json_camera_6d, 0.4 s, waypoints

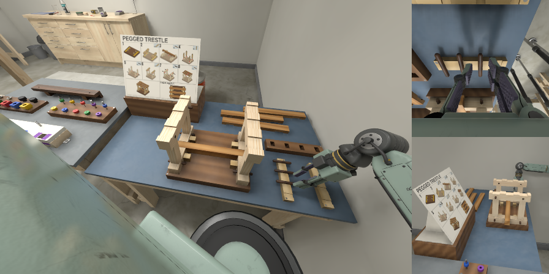R 364 163 530, -30 59 75, -18 74 -65, 33. Base. Head 31 49. Camera 574, 0 -66 -75
{"arm": {"position": [0.364, 0.163, 0.530], "rotation": [0.936, 0.331, 0.119, -0.177, 0.736, -0.653], "gripper": 0.033}, "base": [0.000, 0.000, 0.000], "head": [0.548, 0.849]}

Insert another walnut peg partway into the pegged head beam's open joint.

{"arm": {"position": [0.364, 0.185, 0.555], "rotation": [0.936, 0.331, 0.123, -0.177, 0.741, -0.648], "gripper": 0.000}, "base": [0.000, 0.000, 0.000], "head": [0.547, 0.849]}
